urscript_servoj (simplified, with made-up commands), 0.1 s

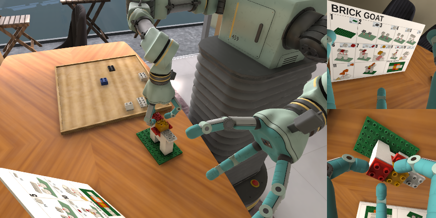R joints 91 4 -95 88 -123 104 136, 471 58 857, 1 -2 -100, -9 100 -2, 42, tips 0 -29 132, 25 14 132, -25 14 133. L joints -37 98 38 130 -161 54 23, 539 399 1049, 92 -2 -39, 30 -57 76, 142, tips 0 82 147, 71 -41 147, -71 -41 147. Torso joints 286. Base. Camera 718 524 1345, -38 -66 -65, -88 47 4
right: servoj([1.5832, 0.0672, -1.6598, 1.5363, -2.1395, 1.8143, 2.3781])
right: rq_move(180)
right: set_thumb([0.000, -0.029, 0.132])
right: set_index([0.025, 0.014, 0.132])
right: set_middle([-0.025, 0.014, 0.133])
left: servoj([-0.6392, 1.7038, 0.6574, 2.2766, -2.8072, 0.9425, 0.4065])
left: rq_move(0)
left: set_thumb([0.000, 0.082, 0.147])
left: set_index([0.071, -0.041, 0.147])
left: set_middle([-0.071, -0.041, 0.147])
set_torso([0.286])
set_base([0.000, 0.000, 0.0000])

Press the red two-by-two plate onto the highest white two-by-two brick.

right: servoj([1.5972, 0.0846, -1.6407, 1.5445, -2.1196, 1.8207, 2.3646])
right: set_middle([-0.024, 0.013, 0.132])
set_base([0.000, 0.000, 0.0003])
